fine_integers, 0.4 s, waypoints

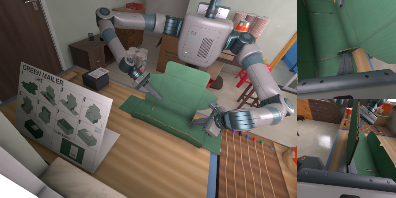R 518 -94 74, 2 87 -50, 100 -2 1, 3. L 567 133 42, -42 -43 -80, -91 19 37, 0. Base. Camera 1110 28 585, -71 -22 -67, -40 91 13
51818,-9436,7382,-15984,-15736,-9307,262,56741,13349,4158,16722,-18581,489,0,0,0,0

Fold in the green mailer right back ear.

51736,-9548,7178,-15907,-15793,-9165,64,55134,7973,4360,17421,-18877,-1093,43,0,-12,-2
